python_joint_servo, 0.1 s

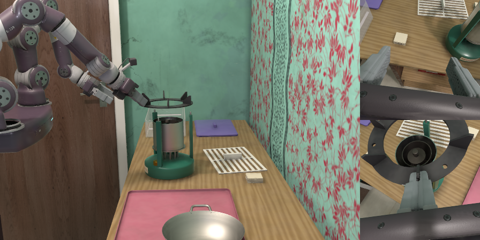R joints -23 -8 52 94 128 9 44, 496 27 307, 63 40 -67, 55 -84 1, 4. L joints 54 -9 42 135 120 48 9, 349 338 270, 82 2 -58, -2 -100 -5, 94. Torso joints 784. Base. Camera 540 -1498 602, 6 97 -24, 100 -7 -2
right.servo_j([-0.399, -0.136, 0.905, 1.640, 2.230, 0.165, 0.776])
right.gripper.move(0.004)
left.servo_j([0.937, -0.162, 0.741, 2.359, 2.089, 0.842, 0.153])
left.gripper.move(0.094)
torso.move(0.784)
base.move(0.000, 0.000, 0.000)

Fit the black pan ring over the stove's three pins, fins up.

right.servo_j([-0.475, -0.157, 1.035, 1.492, 2.332, 0.124, 0.724])
right.gripper.move(0.000)
left.servo_j([0.939, -0.162, 0.741, 2.359, 2.087, 0.843, 0.153])
